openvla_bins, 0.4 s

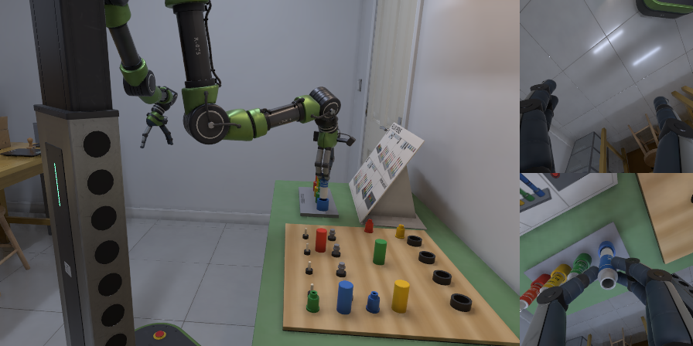R 207 3 1156, -3 97 26, -46 22 -86, 16, tips 0 -17 145, 12 15 147, -12 17 146. L -498 -143 1768, -2 97 26, -70 17 -69, 126, tips 0 75 145, 12 -74 147, -12 -74 147. Base. Camera 433, 2 -97 -26

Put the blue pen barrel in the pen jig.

128 142 132 127 128 130 2 128 128 128 128 128 128 128 128 128 128 128 128 128 128 128 255 128 128 128 128 128 128 128 128 128 128 128 128
